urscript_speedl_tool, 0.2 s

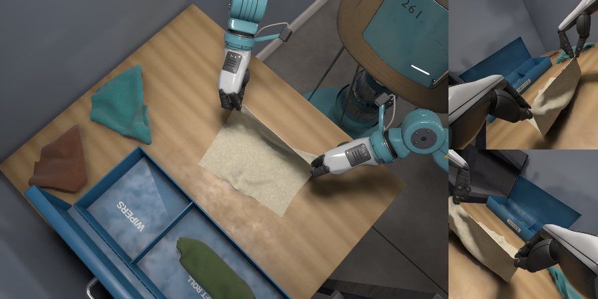R 35 798 353, 10 96 -25, -48 -17 -86, 0, tips 14 38 125, 21 49 125, 5 47 126. L 209 798 211, -31 95 7, 85 24 46, 0, tips 14 -36 126, 18 -48 125, 4 -48 126. Base. Camera 1773, 1 96 29, 100 -1 0

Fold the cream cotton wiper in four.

speedl(in_tool([0.000, 0.000, 0.000, 0.00, 0.00, 0.00]), a=5) # right
rq_move(255) # right
set_thumb([0.000, 0.000, 0.000]) # right
set_index([0.000, 0.000, 0.000]) # right
set_middle([0.000, 0.000, 0.000]) # right
speedl(in_tool([-0.002, 0.001, 0.002, 0.00, 0.00, 0.00]), a=5) # left
rq_move(255) # left
set_thumb([0.000, 0.000, 0.000]) # left
set_index([0.000, 0.000, 0.000]) # left
set_middle([0.000, 0.000, 0.000]) # left
set_base([0.000, 0.000, 0.00])
